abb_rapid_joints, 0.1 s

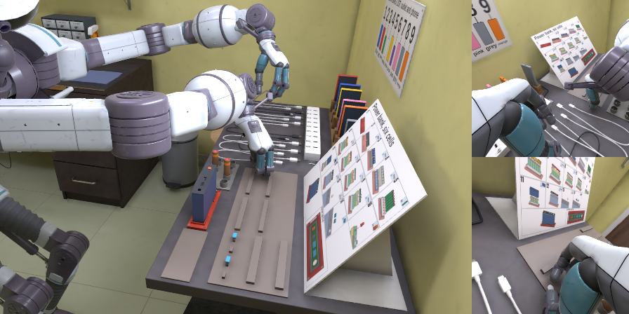R joints 130 -5 -100 74 69 -108 139, 783 204 4, 7 2 -100, 49 -87 2, 7, tips 24 39 133, 26 77 135, 9 54 93. L joints 123 71 -71 86 113 -74 -12, 757 445 170, -17 -25 -95, -84 54 1, 30, tips 21 -32 153, 30 -83 155, 6 -83 154. Torso joints 274. Base. Camera 855 -712 578, -14 86 -50, 98 18 4
T_ROB_R: MoveAbsJ [130.1,-5.3,-99.7,74.4,68.6,-107.9,138.6], vmax, fine, tool0;
T_ROB_R: g_MoveTo 6.9;
T_ROB_R: Set_thumb [23.8,38.7,133.1];
T_ROB_R: Set_index [26.4,77.4,135.4];
T_ROB_R: Set_middle [8.6,54.5,92.9];
T_ROB_L: MoveAbsJ [122.6,71.2,-70.8,86.3,113.3,-74.3,-12.0], vmax, fine, tool0;
T_ROB_L: g_MoveTo 30.5;
T_ROB_L: Set_thumb [21.3,-32.5,153.1];
T_ROB_L: Set_index [29.6,-83.2,154.9];
T_ROB_L: Set_middle [5.9,-83.4,154.3];
Set_torso [273.8];
Set_base [0.0,0.0,0.0];

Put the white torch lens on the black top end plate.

T_ROB_R: MoveAbsJ [130.1,-5.3,-99.7,74.3,68.6,-107.9,138.6], vmax, fine, tool0;
T_ROB_R: g_MoveTo 4.7;
T_ROB_R: Set_thumb [23.8,40.7,133.0];
T_ROB_R: Set_index [26.4,75.4,135.4];
T_ROB_R: Set_middle [8.6,54.5,93.1];
T_ROB_L: g_MoveTo 30.4;
T_ROB_L: Set_thumb [21.7,-33.2,153.6];
T_ROB_L: Set_index [29.6,-83.4,155.0];
T_ROB_L: Set_middle [5.8,-83.8,155.0];
Set_base [0.0,0.1,0.0];
